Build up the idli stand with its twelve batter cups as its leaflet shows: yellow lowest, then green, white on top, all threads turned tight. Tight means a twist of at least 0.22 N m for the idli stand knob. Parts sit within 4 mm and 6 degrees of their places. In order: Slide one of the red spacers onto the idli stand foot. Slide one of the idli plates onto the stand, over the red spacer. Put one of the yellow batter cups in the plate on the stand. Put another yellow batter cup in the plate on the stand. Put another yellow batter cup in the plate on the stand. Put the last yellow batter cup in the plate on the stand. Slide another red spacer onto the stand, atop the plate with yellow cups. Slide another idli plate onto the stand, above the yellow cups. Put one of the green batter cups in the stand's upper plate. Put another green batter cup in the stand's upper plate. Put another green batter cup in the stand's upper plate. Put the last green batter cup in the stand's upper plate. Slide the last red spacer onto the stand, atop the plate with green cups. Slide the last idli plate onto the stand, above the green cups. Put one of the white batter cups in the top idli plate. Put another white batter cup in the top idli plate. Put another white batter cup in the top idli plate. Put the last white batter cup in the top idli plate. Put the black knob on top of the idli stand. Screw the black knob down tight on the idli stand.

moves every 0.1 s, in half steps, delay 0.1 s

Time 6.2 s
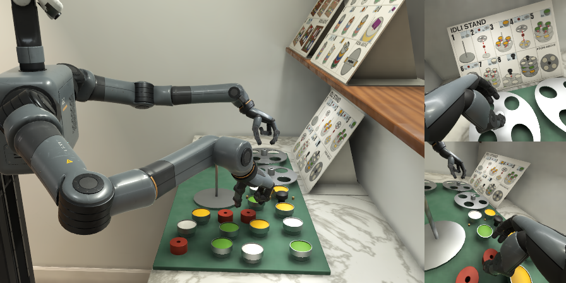C517 R527623500484594529587500549052t517513624i527581625m506581625r487540567e444583416 L551620621506592462401500483035t517479623i526427624m506427624r487460567e435575622

hold
hold
R497514494t500505500i500495500m500495500 L492512501t500495500i500504500m500504500
R497530490 L488526500
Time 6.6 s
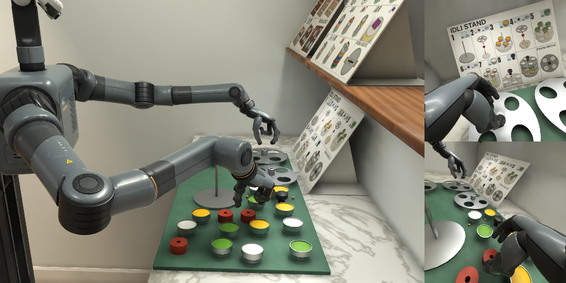C517 R527623500484594529587500549052t517513624i527581625m506581625r487540567e444583416 L551620621506592462401500483035t517479623i526427624m506427624r487460567e435575621

R497538494t500505500i500495500m500495500 L492530499500500502500i500504500m500504500
R500534500t500504500i499494500m500495500 L498528498t500496500i500504500m500504500
R500528500t500504500m500495500 L500522500i500504500m500504500
R500520498t500504500i499494500m500495500 L500516500t500497500i500504500m500504500
